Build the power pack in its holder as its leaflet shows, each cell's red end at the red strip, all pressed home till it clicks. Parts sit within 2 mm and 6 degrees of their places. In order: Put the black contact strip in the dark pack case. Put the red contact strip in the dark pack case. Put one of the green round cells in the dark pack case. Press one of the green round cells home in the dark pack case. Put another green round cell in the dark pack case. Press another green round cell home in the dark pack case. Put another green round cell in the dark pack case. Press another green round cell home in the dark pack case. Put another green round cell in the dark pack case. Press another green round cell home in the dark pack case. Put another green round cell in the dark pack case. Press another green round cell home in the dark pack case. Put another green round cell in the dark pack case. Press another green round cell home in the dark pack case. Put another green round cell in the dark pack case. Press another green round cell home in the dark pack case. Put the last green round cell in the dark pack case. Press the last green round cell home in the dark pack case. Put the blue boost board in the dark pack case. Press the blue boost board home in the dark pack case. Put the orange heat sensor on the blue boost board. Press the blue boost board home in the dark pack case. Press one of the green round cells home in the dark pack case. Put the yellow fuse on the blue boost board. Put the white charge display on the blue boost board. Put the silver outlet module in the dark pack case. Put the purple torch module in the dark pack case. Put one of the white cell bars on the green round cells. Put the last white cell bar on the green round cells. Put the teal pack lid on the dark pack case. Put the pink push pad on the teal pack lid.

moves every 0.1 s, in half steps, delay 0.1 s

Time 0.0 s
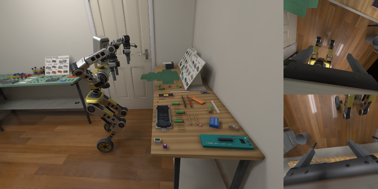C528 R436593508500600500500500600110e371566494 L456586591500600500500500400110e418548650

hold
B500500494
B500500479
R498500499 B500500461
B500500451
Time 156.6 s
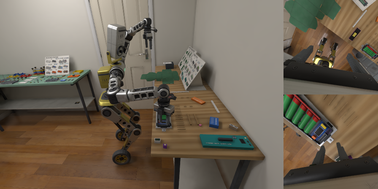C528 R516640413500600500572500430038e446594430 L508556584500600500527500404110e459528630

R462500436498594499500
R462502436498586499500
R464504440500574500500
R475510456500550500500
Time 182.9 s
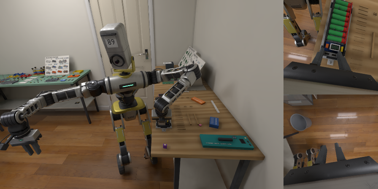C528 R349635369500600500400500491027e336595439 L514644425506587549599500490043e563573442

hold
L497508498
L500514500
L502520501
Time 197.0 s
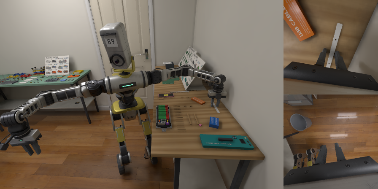C528 R349635369500600500400500491027e336594439 L621655471500600500599500485028e578599529

hold
hold
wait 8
L500478500
L496454499e500504500
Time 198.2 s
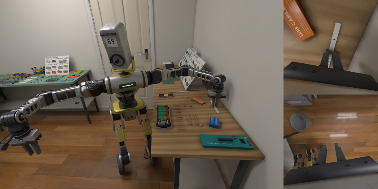C528 R349635369500600500400500491027e336594439 L621654471500600500599500485013e578599529

L480428491e500504500
L459416478500504500500e503500495
L430434463500512500500e505500489
L407464452502520501500
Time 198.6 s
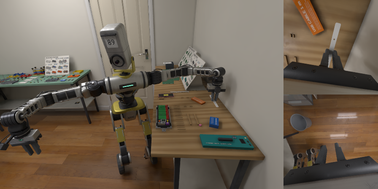C528 R349635369500600500400500491027e336595439 L615639468500600499599500483013e579600529

L396484446502526501500
L391496446502528501500
L390498445499530502500
L391500446499532502500
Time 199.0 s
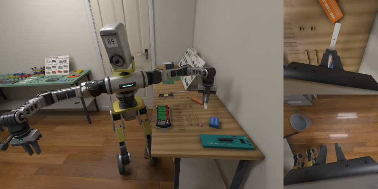C528 R349635369500600500400500491027e336594439 L593635456501600500594499465013e580598526

L393500444500532503500
L391500443500532503500
L390500445499530502500
L391498446499528502500
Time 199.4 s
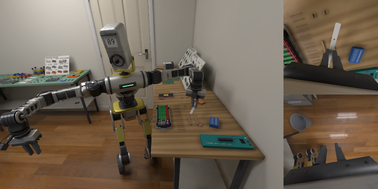C528 R349635369500600500400500491027e336594439 L570635444501600500583500444013e584595515

L394498445500526503500
L398500448500522503500e505468399
L418500460499514502500
L444498473499508502500
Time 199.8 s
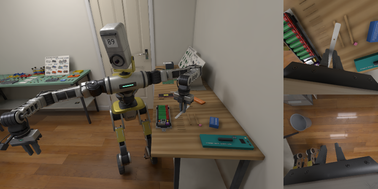C528 R349635369500600500400500491027e336594439 L548635433500600501571500430013e588589494

L472502485499504502500
L492502494
L500500500
hold
